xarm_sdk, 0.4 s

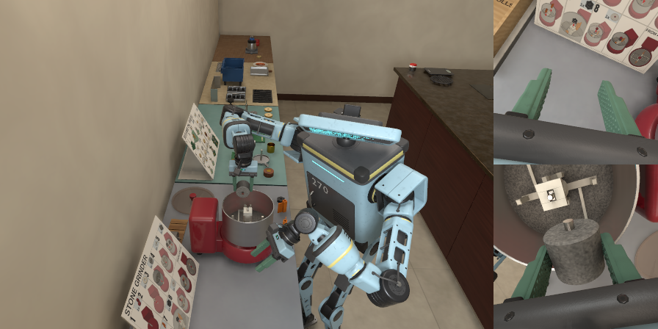R 370 -220 275, 0 2 -100, 81 -59 -1, 55. L 553 130 284, 66 -28 -70, -39 -92 0, 54. Base. Camera 1063 770 1197, -48 -68 -56, -82 57 2
right.set_servo_cartesian([370.4, -220.1, 275.3, -179.4, -0.9, 53.7])
right.set_gripper_position(422)
left.set_servo_cartesian([553.0, 129.9, 283.9, -179.8, -45.7, -23.0])
left.set_gripper_position(420)
base.move(0.0, 0.0, 0.0)

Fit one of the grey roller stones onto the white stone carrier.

right.set_servo_cartesian([351.7, -211.9, 225.0, -179.7, 0.1, 55.8])
right.set_gripper_position(287)
left.set_servo_cartesian([552.8, 130.2, 283.9, -179.9, -45.7, -22.9])
base.move(-0.1, 0.2, 0.0)
